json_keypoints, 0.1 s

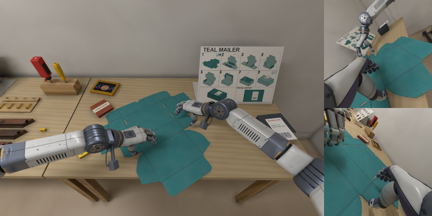R 608 -108 46, 16 19 -97, 63 74 25, 70, tips 15 4 125, 21 90 126, 4 89 125, -12 90 122, -27 91 108. L 451 75 47, 12 -21 -97, -45 86 -24, 70, tips 15 -4 124, 21 -89 126, 4 -90 125, -12 -90 122, -28 -91 108. Base. Head 0 48. Camera 128 0 651, 67 0 -74, 0 -100 0
{"right": {"points": [588.2, -130.7, 162.5, 579.4, -141.3, 35.0, 635.9, -74.7, 57.4], "thumb": [15.0, 4.1, 124.6], "index": [20.9, 89.6, 125.7], "middle": [4.1, 88.9, 125.3], "ring": [-12.5, 90.0, 121.7], "little": [-27.1, 91.2, 108.5]}, "left": {"points": [436.1, 100.5, 163.7, 430.3, 113.8, 36.4, 471.1, 36.9, 58.2], "thumb": [15.1, -4.5, 124.4], "index": [20.9, -88.8, 125.7], "middle": [4.1, -89.6, 125.3], "ring": [-12.5, -89.9, 121.6], "little": [-27.5, -91.5, 108.4]}, "base": [0.0, 0.0, 0.000], "head": [0.002, 0.838]}

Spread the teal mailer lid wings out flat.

{"right": {"points": [587.4, -126.7, 143.5, 578.4, -137.2, 16.1, 634.8, -70.8, 38.4], "thumb": [15.1, 3.8, 124.5], "index": [20.4, 90.2, 125.7], "middle": [4.0, 88.4, 125.4], "ring": [-12.5, 89.9, 121.7], "little": [-27.2, 92.1, 108.1]}, "left": {"points": [437.3, 100.5, 143.7, 431.3, 113.8, 16.4, 472.0, 36.9, 38.1], "thumb": [15.2, -4.4, 124.4], "index": [21.1, -88.2, 125.7], "ring": [-12.5, -89.7, 121.6], "little": [-27.2, -91.1, 108.6]}, "base": [0.0, -0.2, 0.000]}
